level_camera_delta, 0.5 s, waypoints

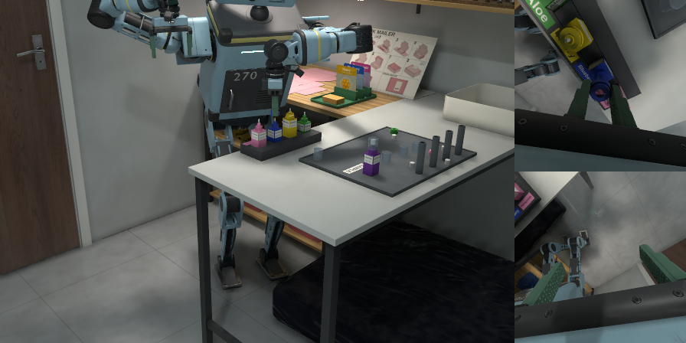R -287 398 1931, 0 100 0, -95 0 -32, 110. L 62 592 1905, 0 100 0, -3 0 -100, 29. Base. Camera 736, 0 40 92, 100 0 0

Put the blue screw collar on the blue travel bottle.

L501517499500500500495 B500500500
